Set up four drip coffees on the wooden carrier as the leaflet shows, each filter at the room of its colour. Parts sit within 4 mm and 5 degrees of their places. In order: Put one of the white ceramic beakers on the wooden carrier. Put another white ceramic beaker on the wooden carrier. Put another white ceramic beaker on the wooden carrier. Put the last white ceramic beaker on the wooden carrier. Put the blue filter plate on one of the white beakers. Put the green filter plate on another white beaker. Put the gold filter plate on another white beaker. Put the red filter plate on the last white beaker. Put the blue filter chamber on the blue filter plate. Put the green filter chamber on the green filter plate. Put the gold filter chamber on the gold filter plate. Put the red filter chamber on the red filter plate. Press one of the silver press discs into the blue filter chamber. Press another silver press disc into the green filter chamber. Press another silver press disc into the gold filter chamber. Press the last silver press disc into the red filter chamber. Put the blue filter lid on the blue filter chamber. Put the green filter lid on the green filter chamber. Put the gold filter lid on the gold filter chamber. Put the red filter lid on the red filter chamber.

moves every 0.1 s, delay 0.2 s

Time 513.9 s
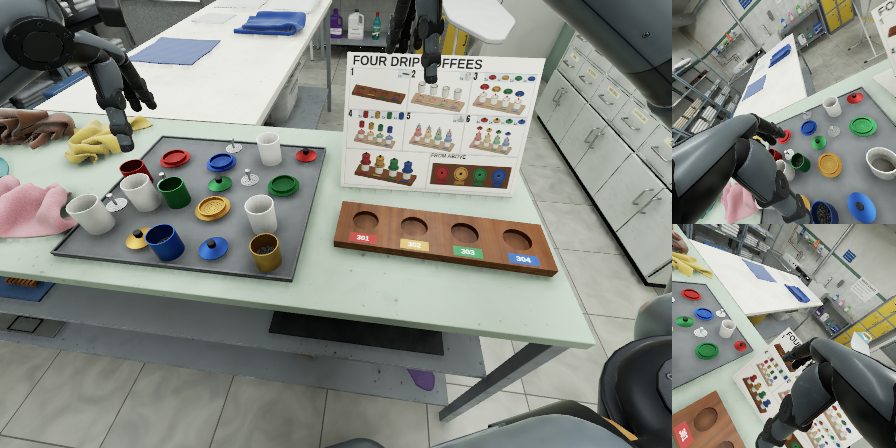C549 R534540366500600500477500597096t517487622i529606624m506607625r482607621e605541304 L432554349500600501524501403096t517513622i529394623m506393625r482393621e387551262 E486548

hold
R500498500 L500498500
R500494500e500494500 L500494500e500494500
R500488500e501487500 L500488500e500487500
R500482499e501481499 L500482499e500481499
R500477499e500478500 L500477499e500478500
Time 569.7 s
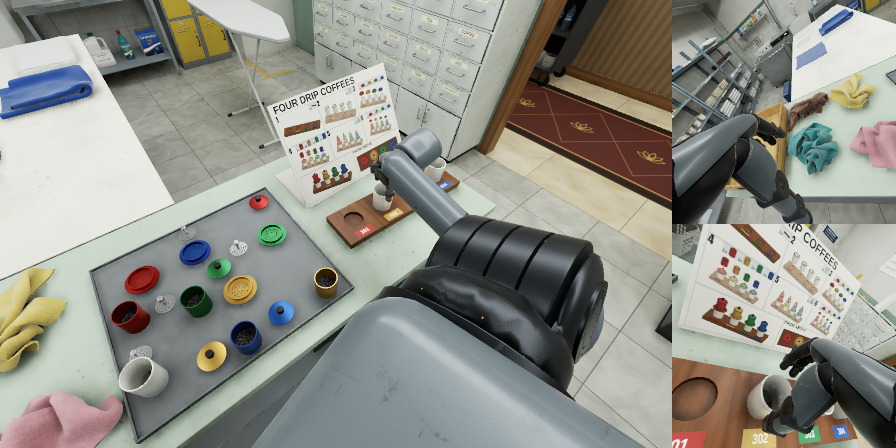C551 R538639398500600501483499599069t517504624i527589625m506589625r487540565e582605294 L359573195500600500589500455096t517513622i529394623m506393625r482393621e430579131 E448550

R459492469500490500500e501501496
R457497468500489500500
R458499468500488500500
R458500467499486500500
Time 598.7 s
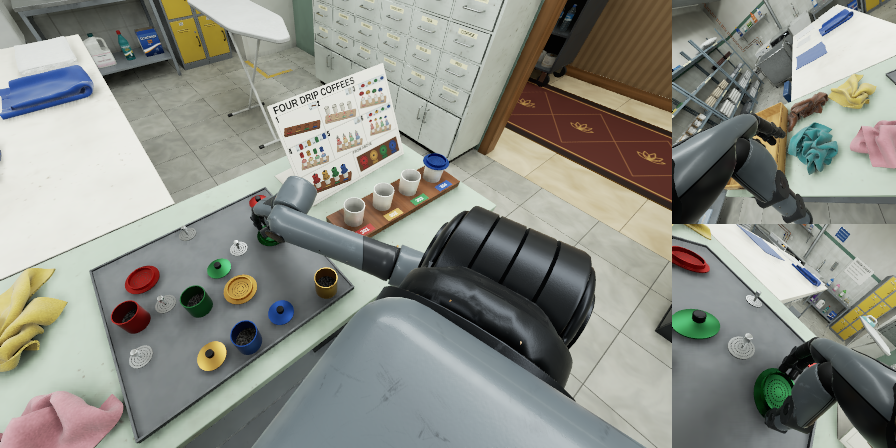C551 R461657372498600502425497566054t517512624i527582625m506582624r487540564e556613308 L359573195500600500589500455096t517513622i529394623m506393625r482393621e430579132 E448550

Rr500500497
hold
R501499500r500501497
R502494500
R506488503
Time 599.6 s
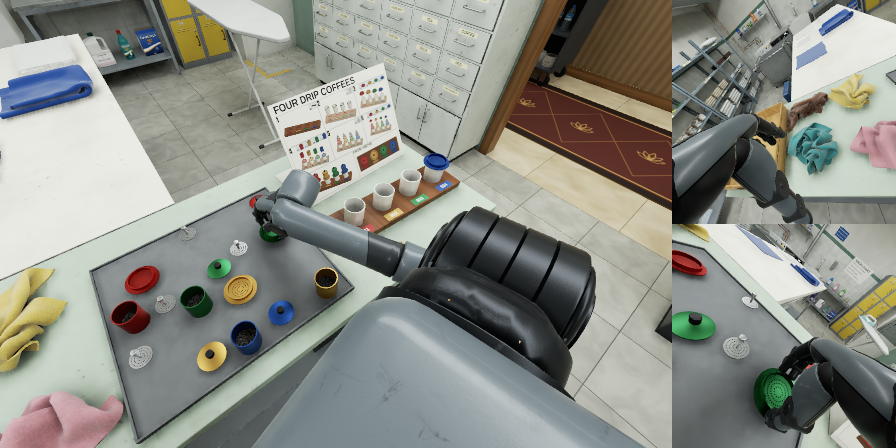C551 R464653373498600502425498566054t517512624i527582624m506581624r487542557e559612308 L359573195500600500589500455096t517513622i529394623m506393625r482393621e430579131 E448550

R543476518499507500500
R545476519500509500500
R545477519500510500500
R546479519500510499500
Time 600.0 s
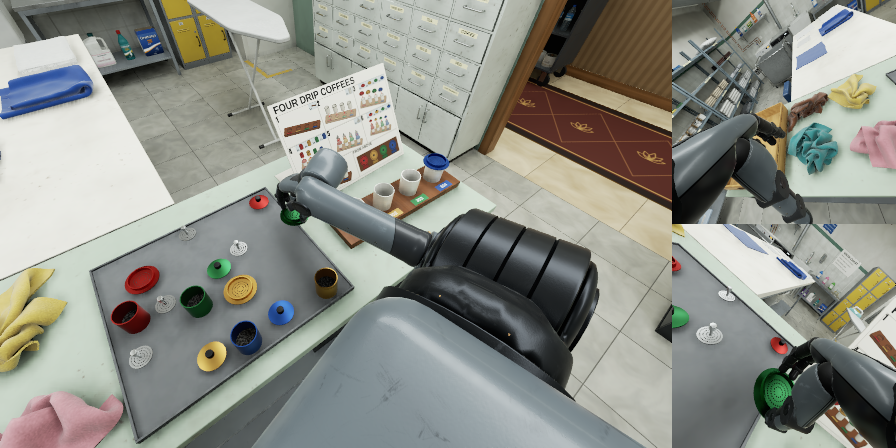C551 R480643380498600502432498573054t517512624i527582624m506581624r486542556e569608307 L359573195500600500589500455096t517513622i529394623m506393625r482393621e430579132 E448550

R547480519500510499500
R547482520500511500500
R547484520499512500500
R548486520499512499500
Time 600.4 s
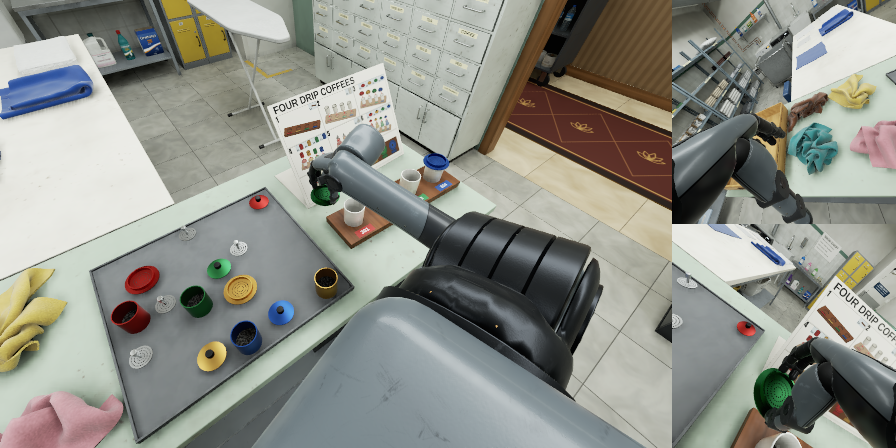C551 R500633388498600502443497582054t517512624i527582624m506581624r486542556e577604305 L359573195500600500589500455096t517513622i529394623m506393625r482393621e430579132 E448550

R548487521500512499500
R549490521500512499500
R549492520500511500500
R550495520500510500500
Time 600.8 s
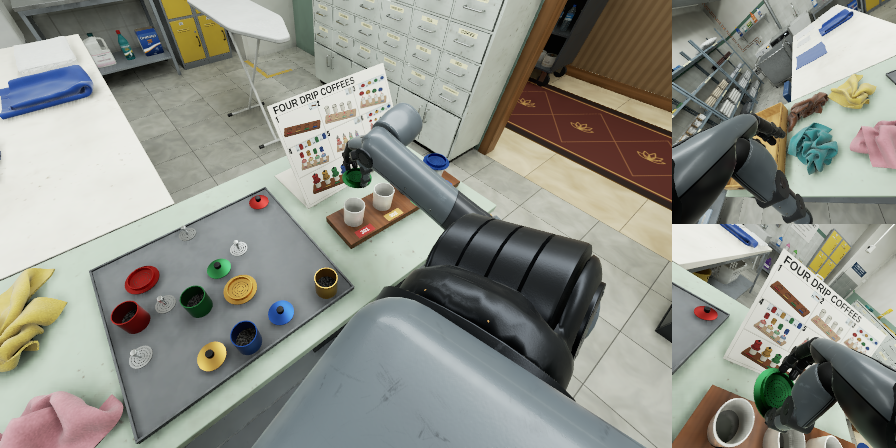C551 R521627397499600502459498591054t517512624i527582624m506581624r486542556e582601303 L359573195500600500589500455096t517513622i529394623m506393625r482393621e430579132 E448550

R550496521500510499500
R549500521501509499500e507492502
R547505520501508500500
R537512515500506500500
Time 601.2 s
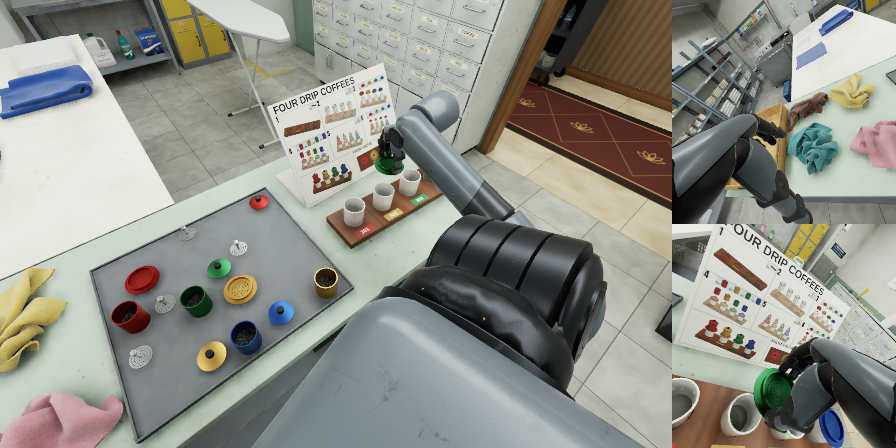C551 R543624406499600501474498597054t517512624i527582624m506581624r486542556e585598302 L359573195500600500589500455096t517513622i529394623m506393625r482393621e430579132 E448550

R524518510
R511519505500501499500
R502517501
R499511500
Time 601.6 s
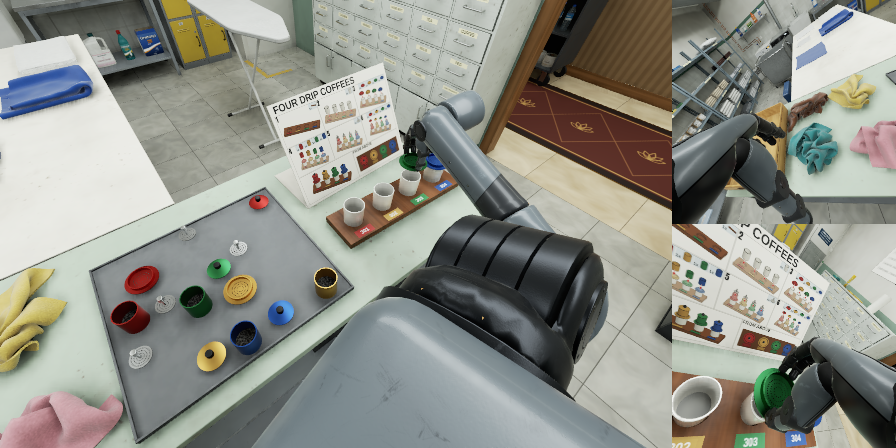C551 R559628413499600502483498598054t517512624i527582624m506581624r486542556e586597303 L359573195500600500589500455096t517513622i529394623m506393625r482393621e430579131 E448550

R500507499
R500504499501500500500
hold
hold
